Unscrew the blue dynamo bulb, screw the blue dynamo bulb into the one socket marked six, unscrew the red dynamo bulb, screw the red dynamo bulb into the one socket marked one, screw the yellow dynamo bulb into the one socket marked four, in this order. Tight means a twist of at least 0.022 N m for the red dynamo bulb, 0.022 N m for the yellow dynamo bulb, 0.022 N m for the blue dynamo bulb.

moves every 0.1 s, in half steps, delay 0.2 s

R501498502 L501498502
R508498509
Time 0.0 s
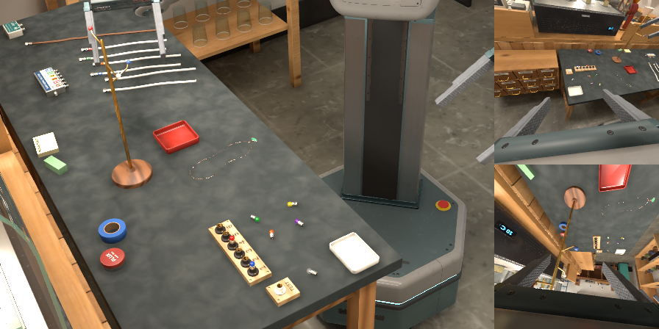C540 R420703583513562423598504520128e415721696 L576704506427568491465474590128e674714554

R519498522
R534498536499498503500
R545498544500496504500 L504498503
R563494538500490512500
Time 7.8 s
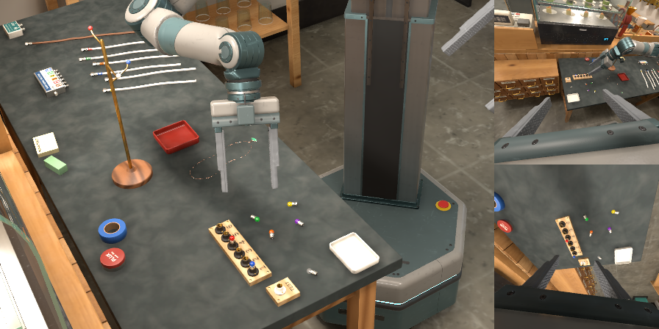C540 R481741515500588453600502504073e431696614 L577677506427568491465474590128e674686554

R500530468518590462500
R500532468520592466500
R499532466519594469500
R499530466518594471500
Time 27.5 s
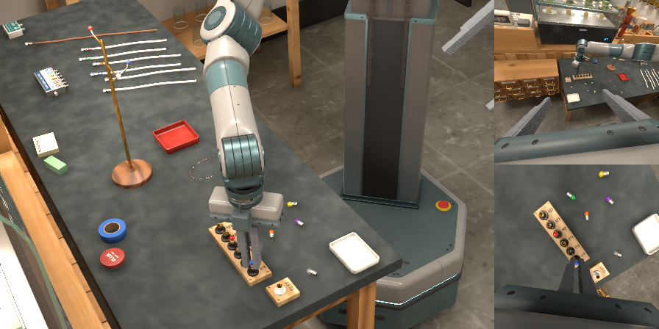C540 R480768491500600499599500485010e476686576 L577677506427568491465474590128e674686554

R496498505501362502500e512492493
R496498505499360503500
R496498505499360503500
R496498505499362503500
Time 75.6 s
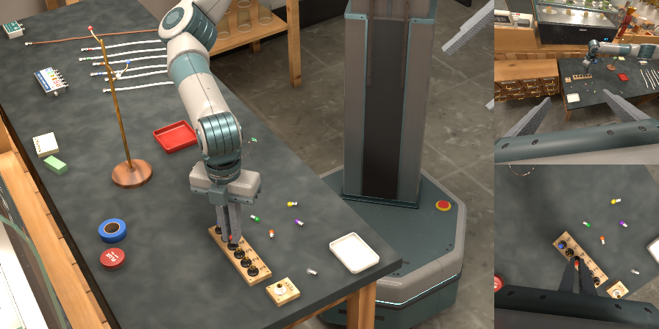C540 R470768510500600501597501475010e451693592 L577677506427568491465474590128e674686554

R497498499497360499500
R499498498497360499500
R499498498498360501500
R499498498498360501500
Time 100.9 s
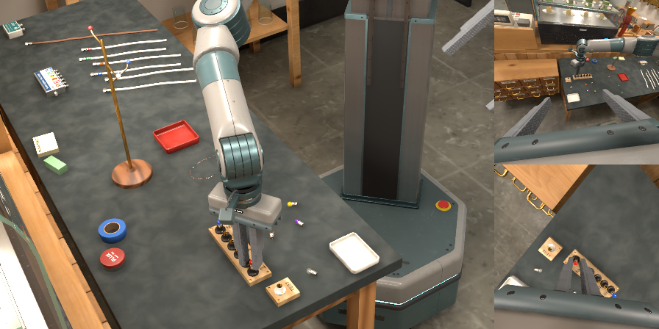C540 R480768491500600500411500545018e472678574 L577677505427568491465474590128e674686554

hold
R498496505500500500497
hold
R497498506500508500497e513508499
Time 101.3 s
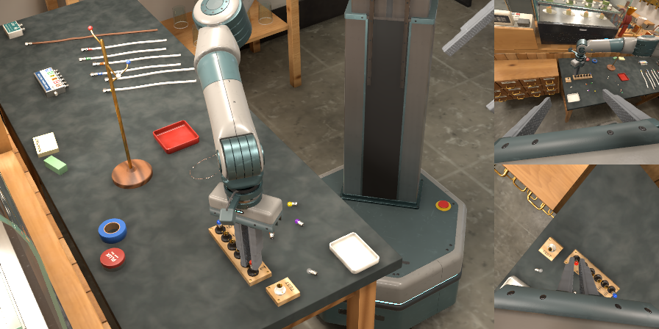C540 R480768491500600500411500545012e472678574 L577677505427568491465474590128e675686554

R497498506500546500500
R497498506500592500500
R497498506500624500500
R497498506500636500500
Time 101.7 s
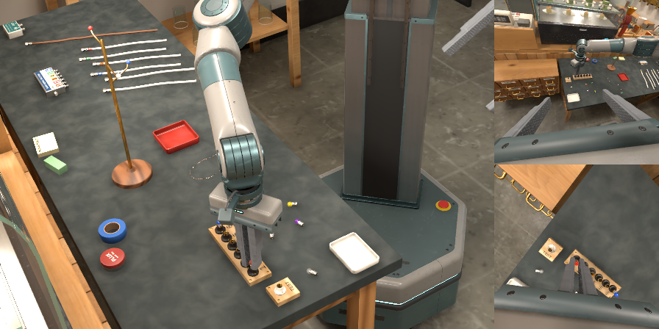C540 R480768491500600500414500552010e472679574 L577677505427568491465474590128e674686554

R497498506500638500500
R497498506500640500500
R497498506500640500500
R497498506501640502500
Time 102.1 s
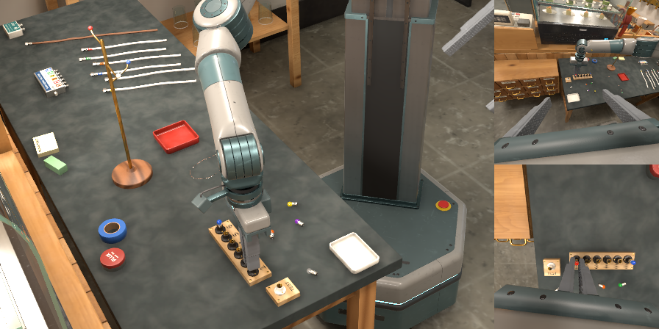C540 R480768491500600500474500597010e472679575 L577677505427568491465474590128e674686554

R496498505501640502500
R496498505499640503500
R496498505498640501500
R496498505498640501500
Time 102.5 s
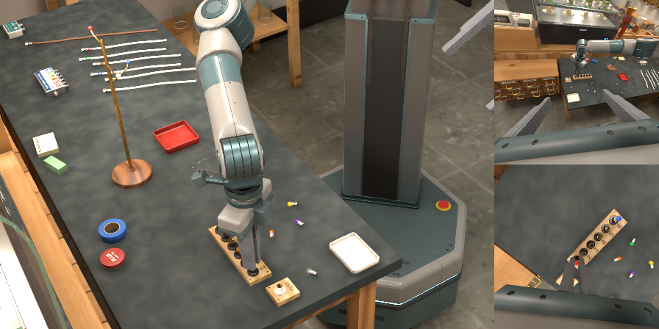C540 R480768491500600501554499584010e473680574 L577677506427568491465474590128e674686554

R496498505500640500500
R496498505501640502500e522506499
R496498505501640502500
R496498505499640503500
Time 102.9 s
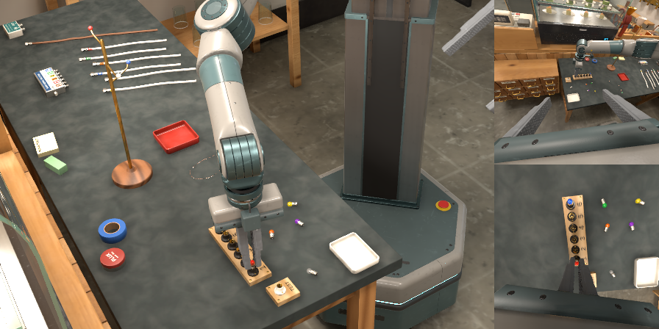C540 R480768492500600500599500516010e473681575 L577677506427568491465474590128e674686554

R496498505499640503500
R496498505499640503500
R496498505500640500500
R496498505500640500500
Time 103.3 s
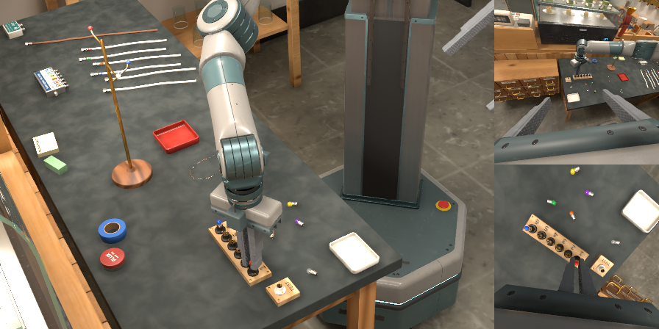C540 R481768491500600500578500437010e474682575 L577677505427568491465474590128e674686554

R494498506501640502500
R494498506501640502500
R494498506501640502500
R494498506499634503500
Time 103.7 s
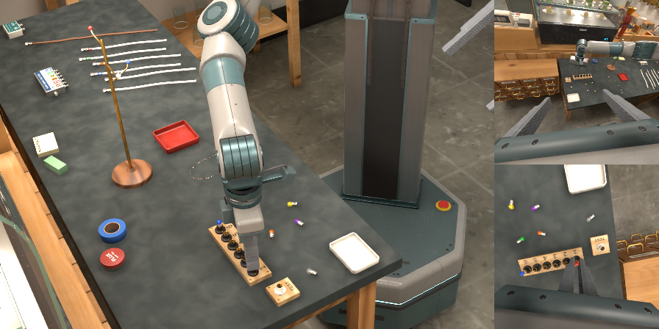C540 R481768491501600500506500400010e475683575 L577677505427568491465474590128e674686554

R494498506501594502500
R495498507501550502500
hold
hold
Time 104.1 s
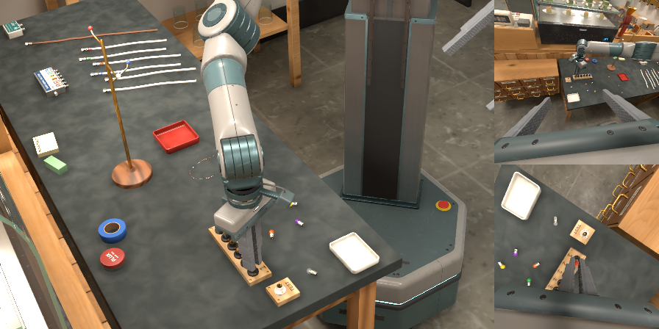C540 R481768491501600500435500424010e475684575 L577677505427568491465474590128e674686554

hold
R495496507500498500508
R495496507500488500500
R497496506498452501500
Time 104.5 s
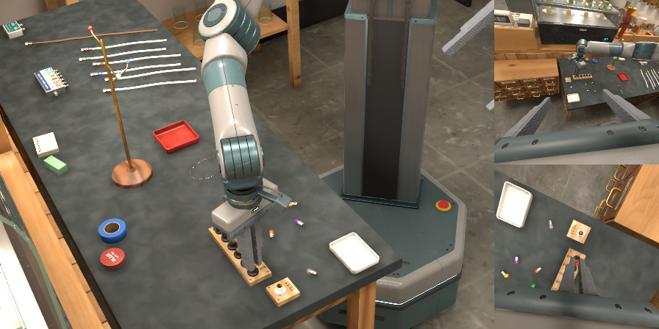C540 R481768491501600500430501429010e475684575 L577677505427568491465474590128e674686554

R502496503498410501500
R502496503500380500500e518494492 L499498503
R501498502500368500500
R500498504500364500500
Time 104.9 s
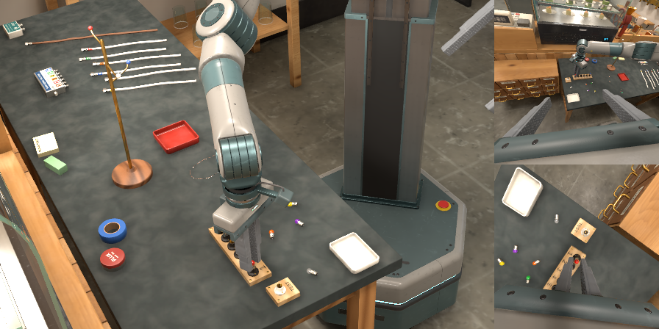C540 R480768492500600500449500414018e474684576 L577677506427568491465474590128e674686554

R498498505500362500500
R498496505500360500500
R498496505500360500500
R500498504499362498500 L499498503
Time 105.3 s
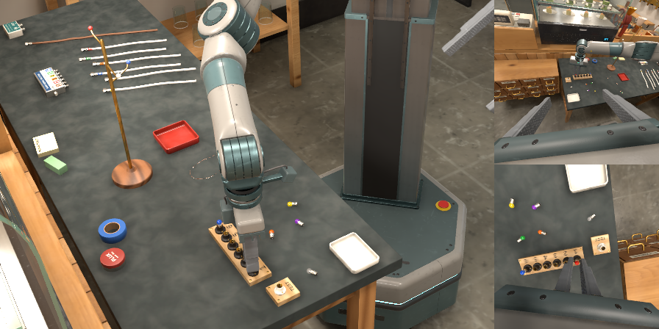C540 R480768492500600501527501404018e475683575 L577677505427568491465474590128e674686554

R498498505499362498500
R498496505499362498500
R497496504500362500500
R499496503500362500500
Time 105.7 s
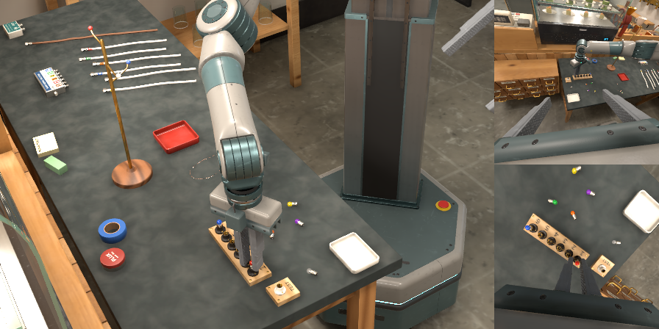C540 R480768492500600500590500456018e474682575 L577677505427568491465474590128e674686554

R500498504500362500500
R500498504500360500500
R498498505500360500500
R498496505499362498500
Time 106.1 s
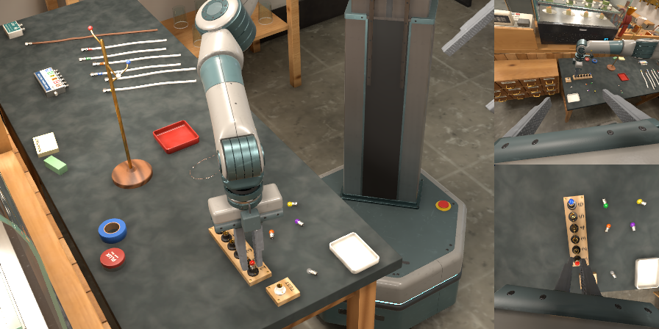C540 R480768491499600500593500537018e473681575 L577677505427568491465474590128e674686554

R498496505499362498500
R498496505500362500500
R500496504500360500500
R500496504500362500500
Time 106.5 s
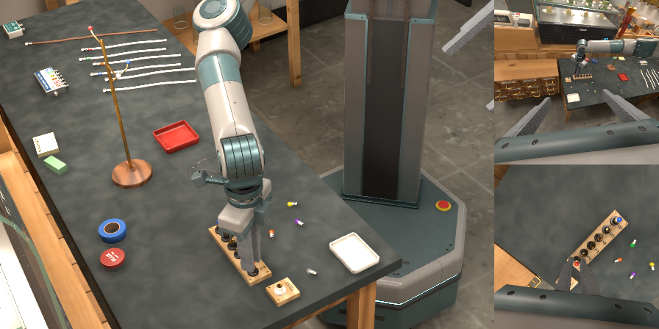C540 R480768492500600500535500594018e472680575 L577677505427568491465474590128e674686554

R500498504502362499500
R500498504500362500500
R500498504500368500500
R498496505500408500500
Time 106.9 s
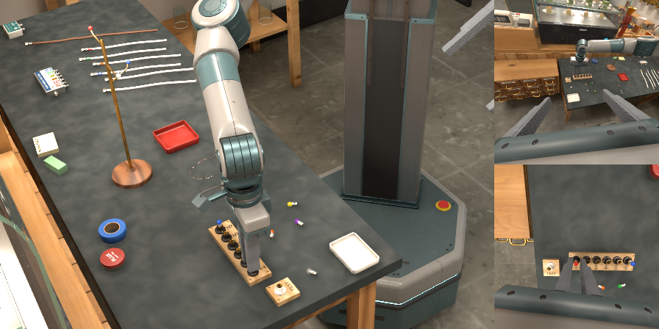C540 R480768491500600500454500589018e472679575 L577677505427568491465474590128e674686554

R498496505500452500500
hold
R500498504
hold
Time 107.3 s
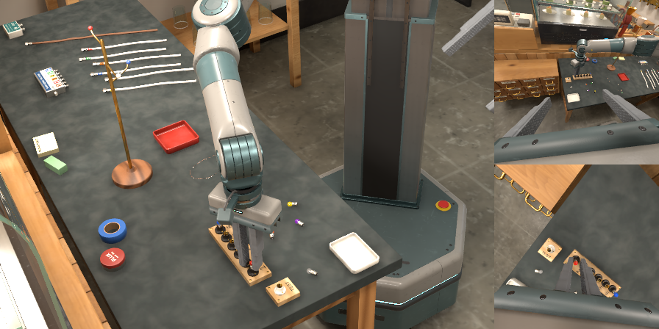C540 R480768491500600500411500547018e472678574 L577677505427568491465474590128e674686554

hold
R500498504500500500497
hold
R498496505500500500497
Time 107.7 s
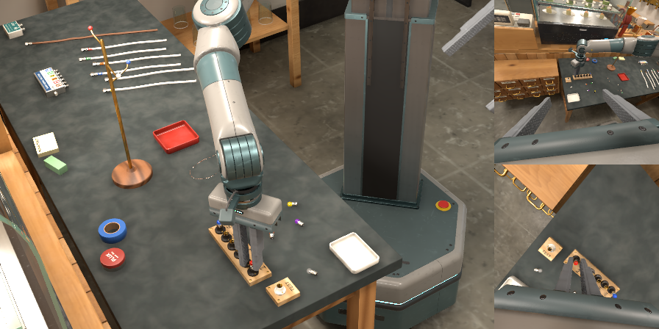C540 R480768491500600500411500545018e472678574 L577677505427568491465474590128e674686554

R498496505
R497496506500500500497
hold
R497496506500508500500
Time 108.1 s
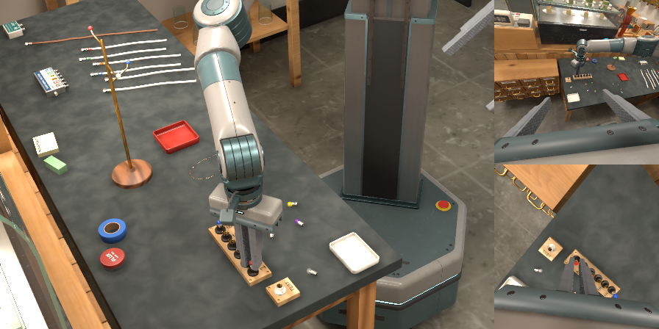C540 R480768491500600500411500545012e472678574 L577677505427568491465474590128e674686554

R497496506500546500500e515508498
R497498506500592500497
R497498506500624500500
R497498506500636500500
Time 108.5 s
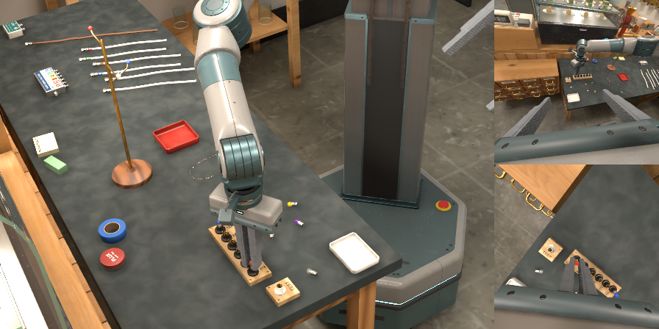C540 R480768491500600500414500552010e472678574 L577677505427568491465474590128e674686554

R497498506500638500500
R497498506500640500500
R497498506500640500500
R496498505501640502500
